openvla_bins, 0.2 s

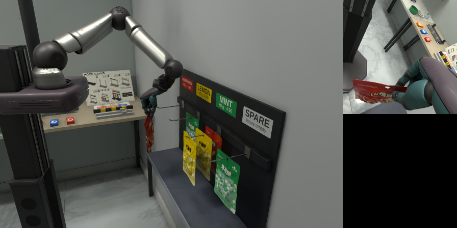R -97 2 1093, 1 93 36, -90 -15 41, 0, tips 14 37 125, 17 52 125, 6 44 70, -10 40 62, -22 39 57. Camera 1522, 0 -93 -36

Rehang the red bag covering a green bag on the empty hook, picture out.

123 126 133 129 156 139 0 128 128 128 128 128 128 128 128 128 128 128 128 128 128 128
